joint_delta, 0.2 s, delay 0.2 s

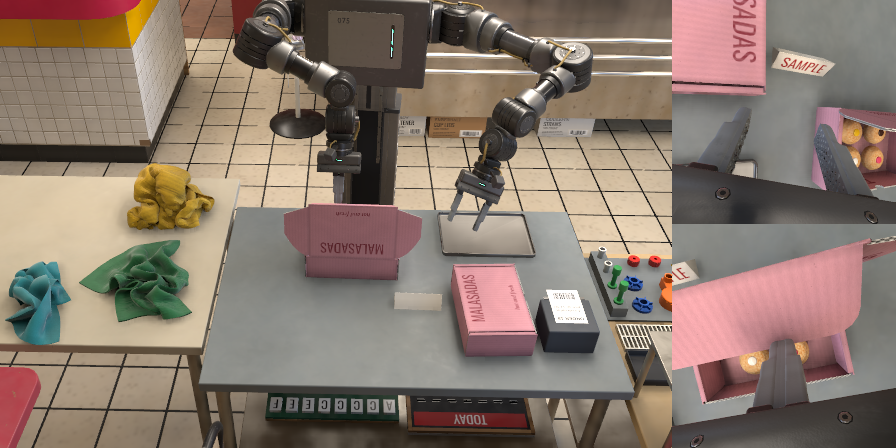R joints 104 1 -114 95 -65 -10 0, 569 -23 983, 36 2 -93, 6 -100 0, 0. L joints 93 53 -107 102 -44 -7 -44, 606 304 968, 42 -31 -85, -6 -95 31, 58. Torso joints 781. Camera 2071 164 2092, -78 -10 -62, -13 99 0

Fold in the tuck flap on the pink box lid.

R565521546478462611461501 L496467507484495495516442
